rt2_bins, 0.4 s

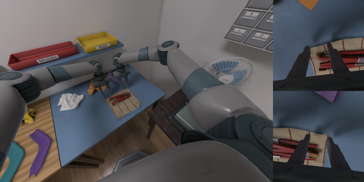R 698 -151 49, -9 -3 -100, 20 -98 1, 45. L 666 12 49, -10 -3 -99, 25 -97 1, 45. Base. Head -23 49. Camera 129 -31 649, 60 -25 -76, -38 -92 0

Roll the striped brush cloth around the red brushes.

0 125 128 116 122 154 125 166 120 131 116 121 154 142 166 128 128 128 128 128
